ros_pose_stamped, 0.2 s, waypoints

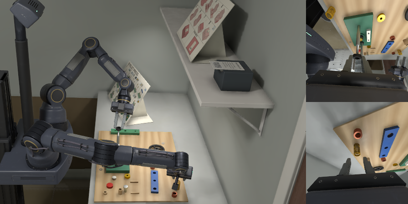R 690 -241 80, 15 55 -82, -96 26 0, 38. L 409 34 184, -17 -65 -74, 97 -26 0, 26. Base. Camera 354 -1588 1190, 12 88 -47, 99 -9 8
right_pose: {position: {x: 0.6900, y: -0.2405, z: 0.0796}, orientation: {x: -0.579, y: 0.758, z: 0.181, w: 0.238}}
right_gripper: {position: 0.0379}
left_pose: {position: {x: 0.4095, y: 0.0342, z: 0.1843}, orientation: {x: 0.741, y: 0.569, z: -0.283, w: 0.218}}
left_gripper: {position: 0.0257}
base: {forward: 0.0000, left: 0.0000, turn_left: 0.000}

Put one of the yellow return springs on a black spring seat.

right_pose: {position: {x: 0.6893, y: -0.2395, z: 0.0777}, orientation: {x: -0.579, y: 0.758, z: 0.182, w: 0.239}}
left_pose: {position: {x: 0.4097, y: 0.0347, z: 0.1830}, orientation: {x: 0.741, y: 0.569, z: -0.284, w: 0.218}}
left_gripper: {position: 0.0218}
base: {forward: 0.0000, left: -0.0001, turn_left: 0.000}
